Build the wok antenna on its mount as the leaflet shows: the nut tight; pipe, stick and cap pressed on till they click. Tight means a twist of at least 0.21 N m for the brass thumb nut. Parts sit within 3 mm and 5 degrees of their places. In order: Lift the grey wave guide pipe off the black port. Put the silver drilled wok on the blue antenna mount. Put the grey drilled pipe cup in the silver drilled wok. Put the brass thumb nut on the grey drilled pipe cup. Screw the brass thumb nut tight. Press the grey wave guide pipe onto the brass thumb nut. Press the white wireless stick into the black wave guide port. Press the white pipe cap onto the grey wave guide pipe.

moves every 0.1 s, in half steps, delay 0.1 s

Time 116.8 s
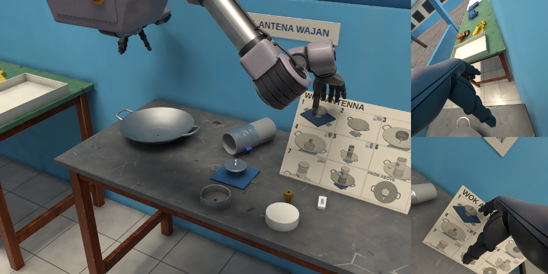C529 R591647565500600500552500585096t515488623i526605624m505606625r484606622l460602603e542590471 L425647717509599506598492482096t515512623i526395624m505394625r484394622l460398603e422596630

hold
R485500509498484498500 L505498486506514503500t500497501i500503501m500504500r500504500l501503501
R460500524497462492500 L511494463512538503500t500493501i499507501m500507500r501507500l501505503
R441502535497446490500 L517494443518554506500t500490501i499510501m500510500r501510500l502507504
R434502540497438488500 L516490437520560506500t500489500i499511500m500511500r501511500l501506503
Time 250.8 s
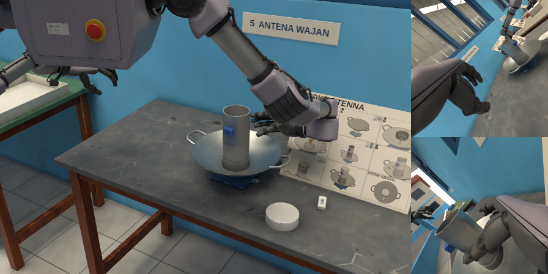C529 R542668570403523495495501600096t515488623i526605624m505607626r484606622l461601604e550612496 L415644602546584529414550492050t515485624i523421625m505421625r486421622l465420609e336617516

hold
hold
hold
hold
R535484495490500497500t500509502i499495501m500496500r500496500l501497502
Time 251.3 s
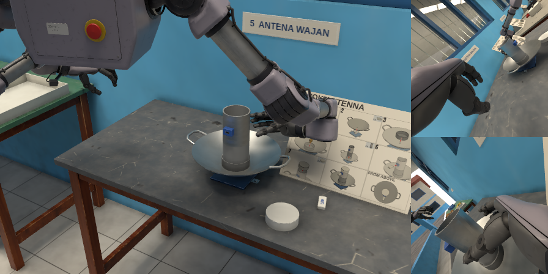C529 R542667570403523495495501600096t515488623i526605624m505607626r484606622l461601604e550612496 L415644602546584529414550492050t515485624i523421625m505421625r486421622l465420609e336617517

R565468490478502494500t500512502i499491501m500493500r501493500l501494503
R569464488463502491500t500515501i499489500m500490499r501490500l502492504
R545476488451504487500t500512500i499489500m500489500r501490500l502491504
R525486492445504485500t500510500i499490500m500489500r501489500l502491503
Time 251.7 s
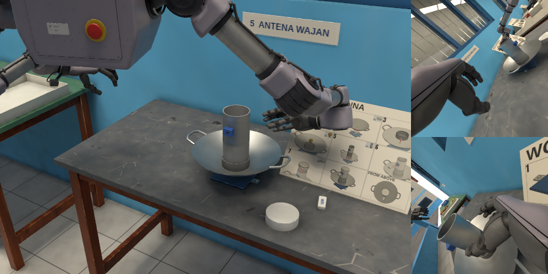C529 R554662568404528491498525597077t515503625i525593625m505596625r485596622l462593608e557605493 L415644602546584529414550492050t515485624i523421625m505421625r486421622l465420609e336617517

R523488492443506483500t500509500i499490500m500489500r501489500l502490502
R523488492445508483500t500510500i499489500m500489500r501489500l502490501
R521488490446510481500t500511500i499489500m500489500r501489500l502490500
R519488490446512477500t500509500i499490500m500489500r501489500l502491499
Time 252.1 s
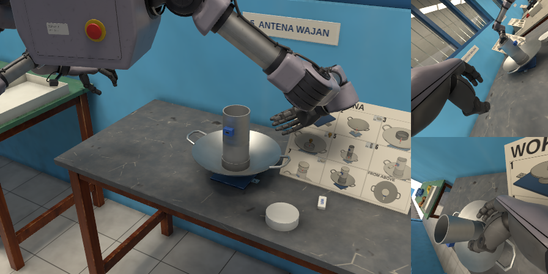C529 R558660566407534484508560580052t515514625i523580625m505583625r486582622l465580610e562599489 L415644602546584529414550492050t515485624i523421625m505421625r486421622l465420609e336617517

R521488492448516475500t500502500i500495500m500495500r500495500l501497499
R521488492452518472500t500502500i500497500m500495500r500495500l501498500
R521488490455520470500t500502500i500497500m500499500
R521486490457522466500t501516497i499491499m500495499
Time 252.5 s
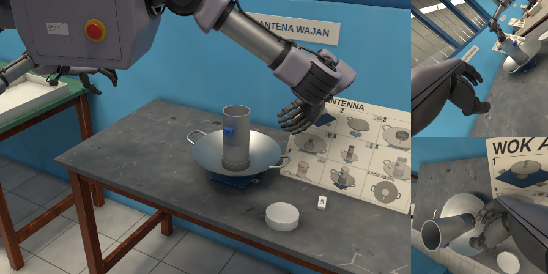C529 R563658564413546481530580552041t515519625i523574625m505576625r487575622l466575609e564594487 L415644602546584529414550492050t515485624i523421625m505421625r486421622l465420609e336617517

R521486490459524464500t500501500i500499500m500498500
R519484488463524460500i500502500
R519484488468526457500t499493501
R519484488474526455500
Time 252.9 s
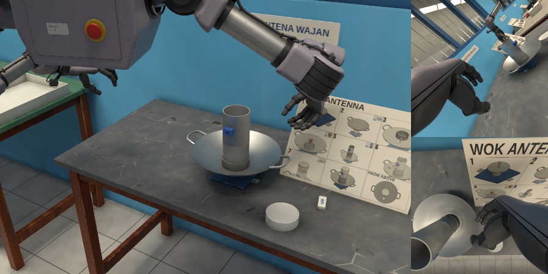C529 R568655562425564481560577523037t515521624i523573625m505574625r487574622l466574610e565592485 L415644602546584529414550492050t515485624i523421625m505421625r486421622l465420609e336617517

R519486488478526456500
R519486488484526452500
R519486488488528451500
R518484484495526447500
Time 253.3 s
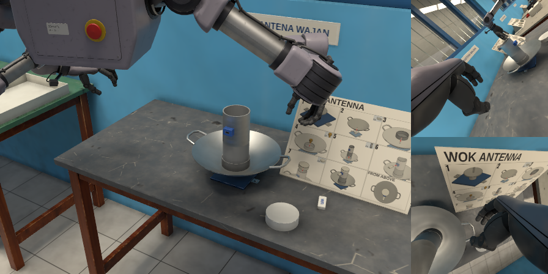C529 R573653559447583485584554501038t515520624i523573625m505574625r487574622l466574610e563595484 L415644602546584529414550492050t515485624i523421625m505421625r486421622l465420609e336617517

R518486484499526446500
R518490484505522446500
R518498482509520449500
R521520470510518453500
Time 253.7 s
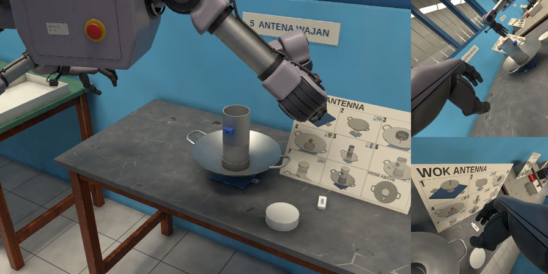C529 R578651557480598494597519486038t515520624i523573625m505574625r487574622l466574610e553606480 L415644602546584529414550492050t515485624i523421625m505421625r486421622l465420609e336617517

R524546458510516459500
R523576450507510472500
R521594448
R521602450
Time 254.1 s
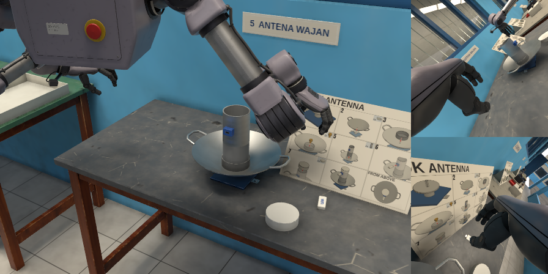C529 R584663548500600500598500479038t515520624i523573625m505574625r487574622l466574610e542612472 L415644602546584529414550492050t515485624i523421625m505421625r486421622l465420609e336617517

R519604448
R517604447
R519604448
R519602450
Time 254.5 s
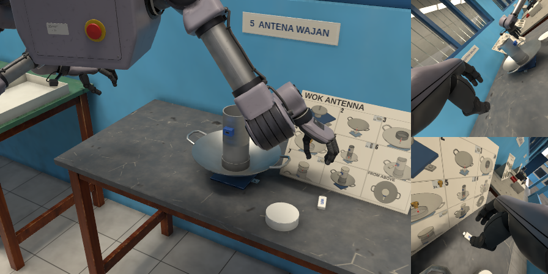C529 R587681539500600500598500479038t515520624i523573625m505574625r487574622l466574610e537613468 L415644602546584529414550492050t515485624i523421625m505421625r486421622l465420609e336617517

R519600450
R512580459
R509558471
R505532484
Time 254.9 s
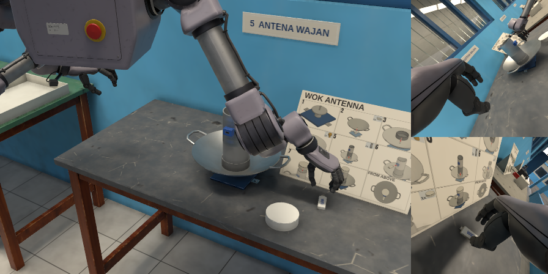C529 R591700530500600500598500480038t515520624i523573625m505574625r487574622l466574610e531617469 L415644602546584529414550492050t515485624i523421625m505421625r486421622l465420609e336617517

R503514492
R500504498
R500502498
hold
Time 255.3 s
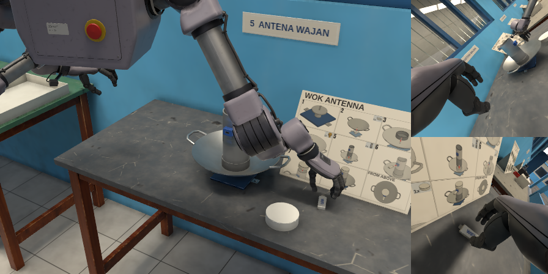C529 R591702529500600500598500480038t515520624i523573625m505574625r487574622l466574610e530618469 L415644602546584529414550492050t515485624i523421625m505421625r486421622l465420609e336617517

hold
R500522500500502500500
R500542502500504500500
R498546504
R498538502
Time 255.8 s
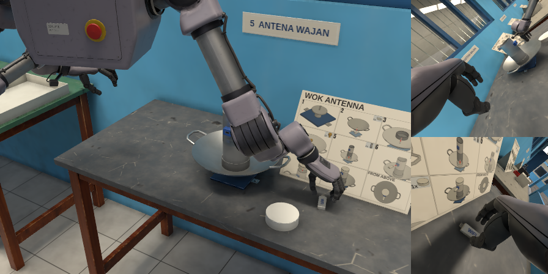C529 R591707529499600500598501478038t515520624i523573625m505574625r487574622l466574610e527621473 L415644602546584529414550492050t515485624i523421625m505421625r486421622l465420609e336617517

R500526500
R500518500
hold
R500502498
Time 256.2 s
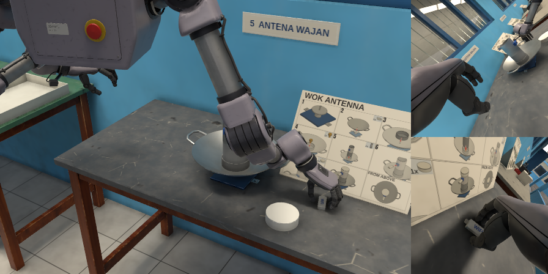C529 R591712529499600500598501478038t515520624i523573625m505574625r487574622l466574610e526623476 L415644602546584529414550492050t515485624i523421625m505421625r486421622l465420609e336617517

hold
hold
hold
hold
R500504500
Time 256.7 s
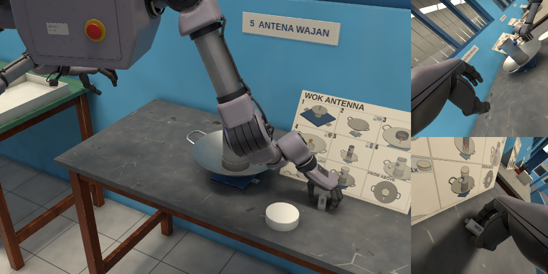C529 R591712529500600500598500478038t515520624i523573625m505574625r487574622l466574610e526623476 L415644602546584529414550492050t515485624i523421625m505421625r486421622l465420609e336617517

R500508500
R500510500
R498500500
hold
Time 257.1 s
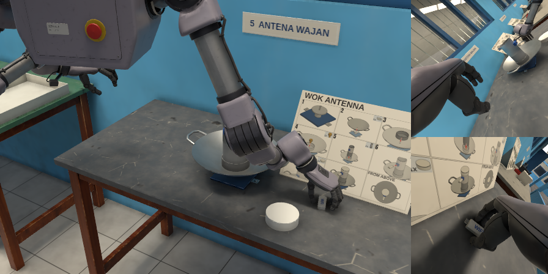C529 R591712529500600500598500478038t515520624i523573625m505573625r487574622l466574610e526623476 L415644602546584529414550492050t515485624i523421625m505421625r486421622l465420609e336617516

hold
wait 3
Rt500504500i500497500m500497500r500497500l500498500
R500500502500502500500t500505500i500495500m500495500r500495500l501496500
Rt500505500m500495500
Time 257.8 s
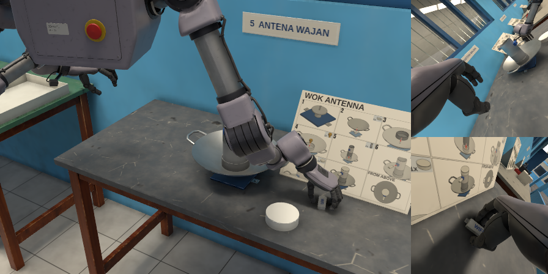C529 R591712529500600500597500478035t515522624i523572625m505572625r487572622l466574610e526623476 L415644602546584529414550492050t515485624i523421625m505421625r486421622l465420609e336617517

R500500500500500500500t500505500i500495500m500495500r500495500l501496500
Rt500504500i500495500m500495500r500495500l501496500
Rt500504500i500495500m500495500r500495500l501495500
Rt500504500i500495500m500495500r500495500l501495500
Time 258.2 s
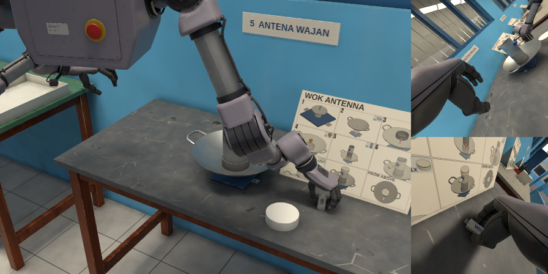C529 R591712529500600500597500477023t515527624i522566625m505565625r488566622l467568610e526623476 L415644602546584529414550492050t515485624i523421625m505421625r486421622l465420609e336617517

Rt500499500i500499500m500495500r500495500l501494500
Rt501509498i500495499m500498499r500494500l501494500
Rt503529489i499485495m500493497
Rt506546476i498477490m500489494r500494498
